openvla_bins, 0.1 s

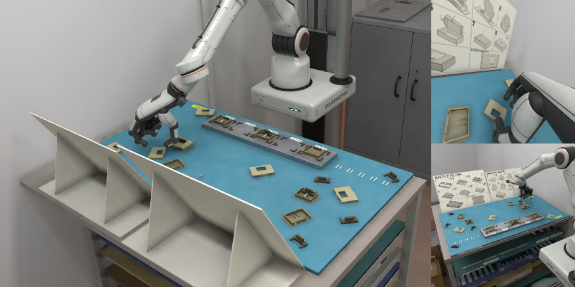R -193 7 1757, 4 87 50, -99 -3 14, 32, tips 23 29 161, 22 104 162, 9 62 105, -14 57 94, -30 55 85. Base. Camera 904, -7 -87 -50

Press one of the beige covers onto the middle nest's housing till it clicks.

129 131 127 128 128 128 60 128 128 128 128 128 128 128 128 128 128 128 128 128 128 128 128 128 128
